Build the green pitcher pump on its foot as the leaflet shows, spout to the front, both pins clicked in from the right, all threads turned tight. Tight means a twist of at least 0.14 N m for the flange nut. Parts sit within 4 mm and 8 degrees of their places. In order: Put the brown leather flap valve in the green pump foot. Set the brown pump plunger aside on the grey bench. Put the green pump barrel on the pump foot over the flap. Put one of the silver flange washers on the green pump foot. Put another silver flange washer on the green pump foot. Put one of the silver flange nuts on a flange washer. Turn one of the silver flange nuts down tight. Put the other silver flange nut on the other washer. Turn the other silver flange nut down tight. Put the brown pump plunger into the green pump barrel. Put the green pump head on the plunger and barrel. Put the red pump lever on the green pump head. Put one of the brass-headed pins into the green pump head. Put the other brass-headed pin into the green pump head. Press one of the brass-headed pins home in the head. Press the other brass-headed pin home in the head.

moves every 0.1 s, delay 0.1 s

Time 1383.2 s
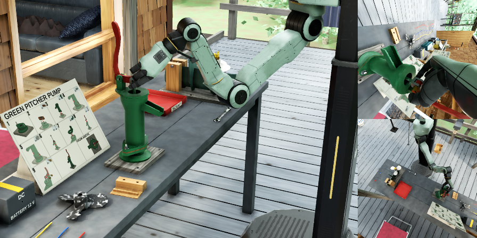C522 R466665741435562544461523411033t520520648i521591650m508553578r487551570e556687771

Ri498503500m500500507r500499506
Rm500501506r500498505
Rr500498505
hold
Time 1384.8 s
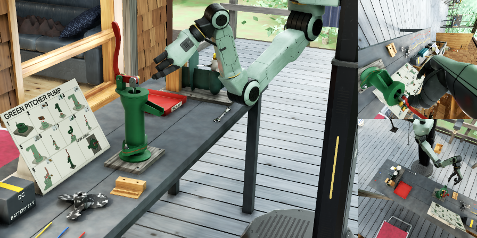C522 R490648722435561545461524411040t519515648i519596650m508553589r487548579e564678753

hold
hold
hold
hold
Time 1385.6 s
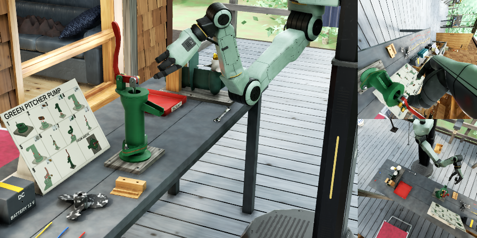C522 R490648721435561545461524411040t519515648i519596650m508553589r487548579e564677752

hold
hold
hold
hold
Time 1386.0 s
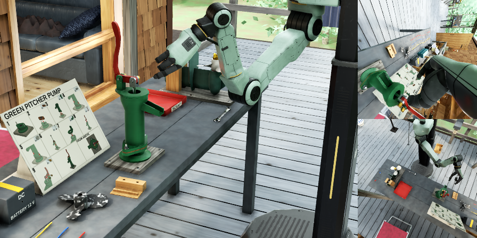C522 R490648721435561545461524411040t519515648i519596650m508553589r487548579e564677752

done
